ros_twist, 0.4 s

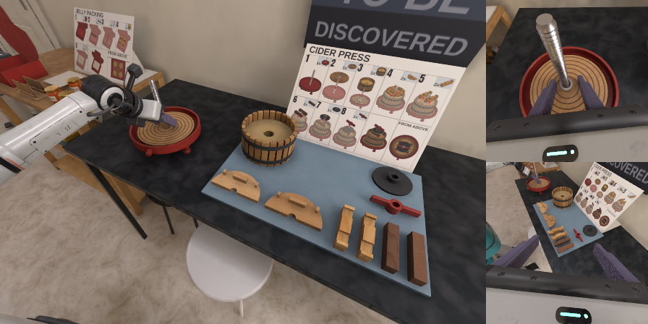R 287 -436 341, 54 57 -62, 67 -74 -11, 128. L 673 393 77, 67 -1 -74, -1 -100 0, 50. Base. Head 12 46. Camera 149 17 493, 68 14 -72, 21 -98 0

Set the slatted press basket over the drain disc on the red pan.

right_twist: {linear: {x: 0.024, y: 0.018, z: 0.000}, angular: {x: 0.00, y: 0.00, z: 0.00}}
right_gripper: {position: 0.088}
left_twist: {linear: {x: -0.008, y: 0.000, z: 0.011}, angular: {x: 0.00, y: 0.00, z: 0.00}}
left_gripper: {position: 0.050}
cmd_vel: {linear: {x: 0.000, y: 0.000}, angular: {z: 0.000}}
head: {pan: 0.00, tilt: 0.00}
